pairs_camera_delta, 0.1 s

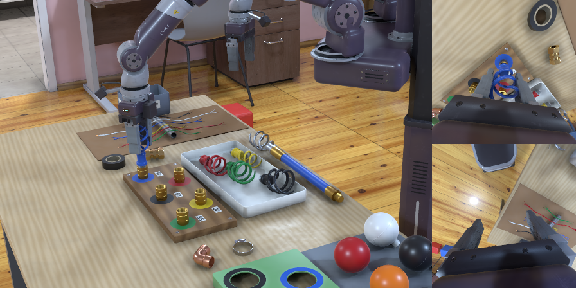R 76 -243 2127, 5 92 40, -47 37 -80, 94. L -184 1 1764, 5 91 40, 42 -39 82, 44. Camera 803, -4 -92 -40

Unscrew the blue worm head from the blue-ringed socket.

R: position x=+1 y=+0 z=+0 rotation rx=+0.0 ry=-0.1 rz=+0.1 | L: position x=+1 y=-3 z=-2 rotation rx=+0.0 ry=-1.0 rz=-0.5 grip=-8
